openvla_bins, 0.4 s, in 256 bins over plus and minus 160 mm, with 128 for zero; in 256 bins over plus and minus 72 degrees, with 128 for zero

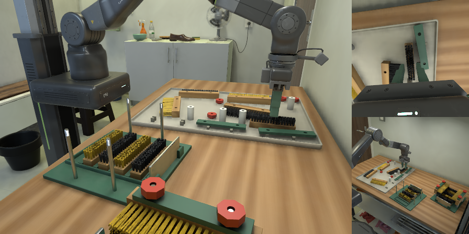R 271 -20 668, 1 92 38, -33 36 -87, 31. Base. Camera 301, -1 -92 -38

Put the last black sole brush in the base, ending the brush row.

129 150 137 128 128 128 72 128 128 128
